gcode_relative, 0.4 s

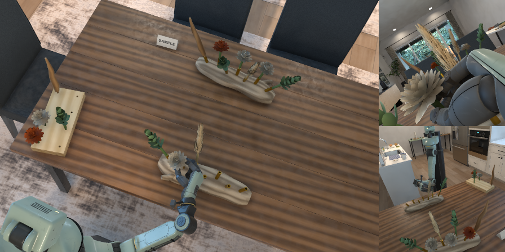R 625 79 161, 12 96 -25, 95 -4 30, 5, tips 20 41 149, 31 65 150, 8 67 149, -13 52 68. Camera 146 -364 1746, 35 31 -89, 78 -62 9

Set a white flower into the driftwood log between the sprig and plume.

G91 G1 X4.5 Y-1.2 Z-20.2 A2.9 B-1.4 C-9.3 S0.0
